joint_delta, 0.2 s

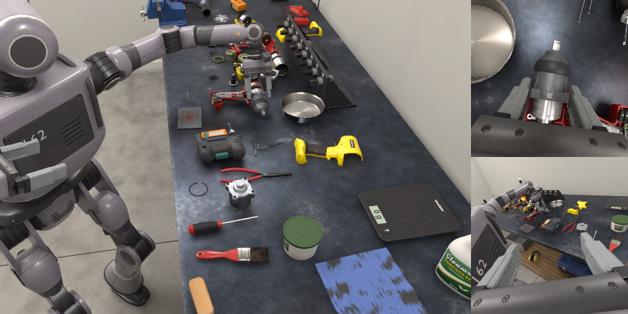R joints 52 31 -1 129 -74 86 -1, 326 -116 313, 12 96 -27, 99 -13 0, 94. L joints -39 83 50 66 -75 90 -73, 347 646 56, 30 -29 -91, -71 -71 0, 59. Torso joints 339. Camera 990 -399 876, -43 60 -67, 82 58 0

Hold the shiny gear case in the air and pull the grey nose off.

R499500501499500500499486 L499503496505502495506485
